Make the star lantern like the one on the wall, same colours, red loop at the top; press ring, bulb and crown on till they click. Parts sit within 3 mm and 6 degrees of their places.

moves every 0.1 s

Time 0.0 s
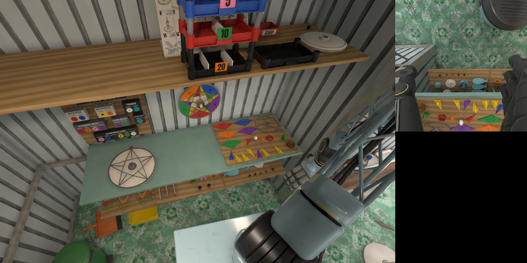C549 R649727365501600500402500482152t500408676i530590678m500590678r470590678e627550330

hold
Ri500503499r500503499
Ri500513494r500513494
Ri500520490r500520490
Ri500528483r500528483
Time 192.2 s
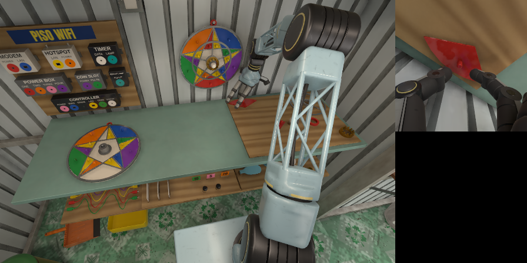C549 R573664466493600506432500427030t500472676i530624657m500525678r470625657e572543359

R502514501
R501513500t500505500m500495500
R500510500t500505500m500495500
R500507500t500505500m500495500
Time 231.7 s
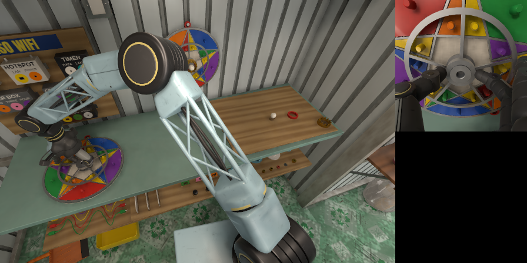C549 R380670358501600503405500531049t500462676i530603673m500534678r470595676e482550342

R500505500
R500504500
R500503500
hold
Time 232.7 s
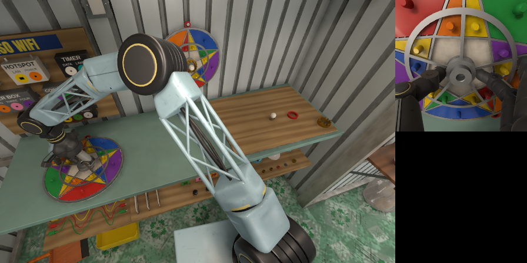C549 R380672358501600504405500531052t500461676i530603673m500537678r470595676e482551343

Rt500499500m500501500
R500500500t500497500i500501500m500502500r500504498
Ri500502499m500503500
Rm500502500
R500499500i500502499m500501500
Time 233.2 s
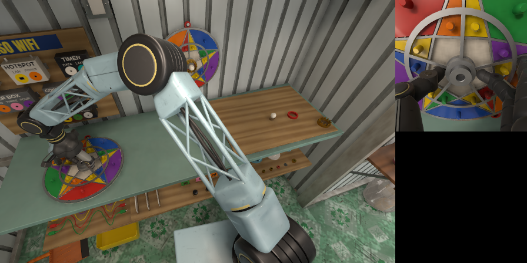C549 R380672358501600504405500531057t500458676i530602674m500539678r470598675e482551343

R500497500i500501500
R500496500t500501500i500509494r500509495
R501494500t500501500i500509494r500516490e504499503
R501487500t500501500i500516488r500516490
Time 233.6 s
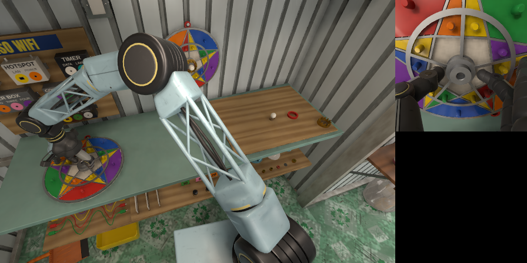C549 R380670358501600504405500531057t500458676i530607671m500539678r470606670e482551343

R501477501t500499500i500513490r500514490
R503462501t500499500i500507494r500511492
R511453503i500505496r500508493
R533459510i500505496r500505496
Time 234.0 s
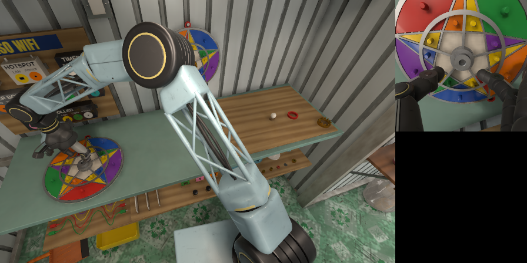C549 R382656359501600504405500531057t500458676i530615665m500539678r470622659e488544340

R554473517499500500500
R566487521i500505496e553471501
R568496521i500505496e552475500
R569500521i500505495e549477496
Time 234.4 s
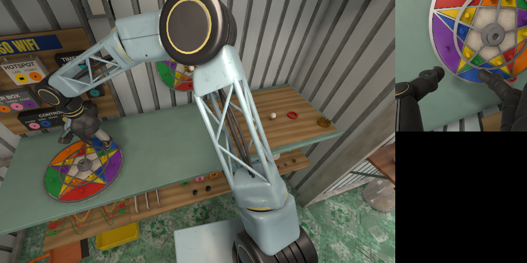C549 R407648367500600503405499531058t500458676i530621660m500539678r470624657e509531339

R569500521e547479493
R569500522i500504496
R569501522i500503497
R568500521i500503497
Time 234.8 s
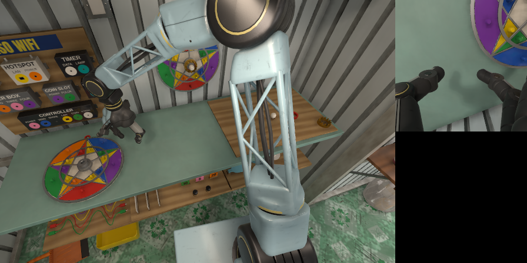C549 R437648376500600503405499531058t500458676i530621661m500539678r470624657e529522334

R568500521i500503497
R569500522i500503497e538488486
R569500522i500503497
R568500521499500499500i500503497
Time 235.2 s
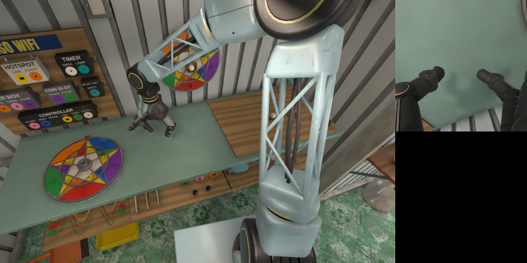C549 R466649385500600503405499531058t500458676i530618663m500539678r470624657e545516327

R567500521i500503497
R568500521i500503497
R569500521i500504496e512491480
R568500521e502491479
